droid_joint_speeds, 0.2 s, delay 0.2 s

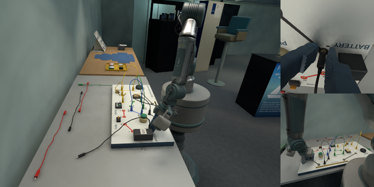R joints -83 33 126 -58 25 131, 172 443 52, 37 7 -93, -12 99 3, 18. Torso joints 192. Base. Camera 105 1207 629, 17 -88 -44, -97 -22 7

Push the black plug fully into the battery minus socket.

[0.17, -0.16, -0.13, 0.94, 0.12, -1.10, 0.80, 0.000, 0.000, 0.000, 0.00]
